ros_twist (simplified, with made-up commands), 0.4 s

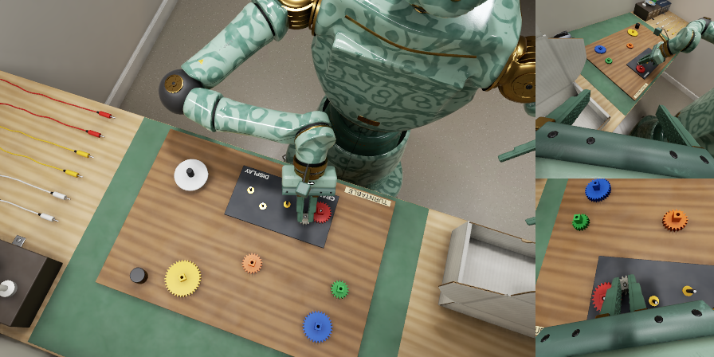R 488 -67 843, 52 20 -83, 36 -93 0, 13. L 364 271 1053, 42 -65 -63, -82 -57 4, 110. Base. Camera 764 -58 1739, -34 -12 -93, -37 93 1

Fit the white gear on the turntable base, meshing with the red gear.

right_twist: {linear: {x: 0.001, y: 0.000, z: 0.001}, angular: {x: 0.00, y: 0.00, z: 0.00}}
right_gripper: {position: 0.023}
left_twist: {linear: {x: 0.000, y: 0.000, z: 0.000}, angular: {x: 0.00, y: 0.00, z: 0.00}}
left_gripper: {position: 0.110}
cmd_vel: {linear: {x: 0.000, y: 0.000}, angular: {z: 0.000}}
